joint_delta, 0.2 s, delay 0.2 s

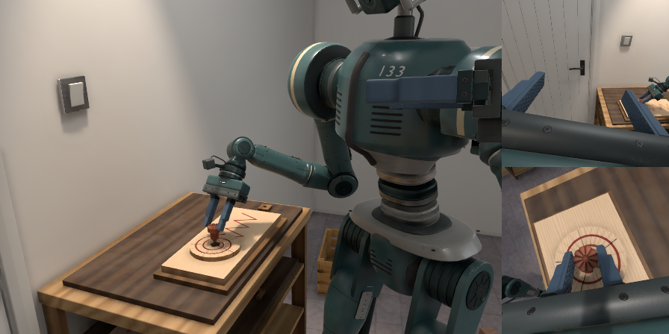R joints -24 5 31 135 44 -87 139, 315 -312 116, 55 27 -79, 44 -90 1, 32. L joints 30 35 37 119 -74 94 -30, 388 306 519, 55 -84 -7, -83 -52 -21, 110. Torso joints 483. Base. Camera 728 614 591, -47 -83 -31, -86 50 -3

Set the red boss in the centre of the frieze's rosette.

R498494498497494507498486
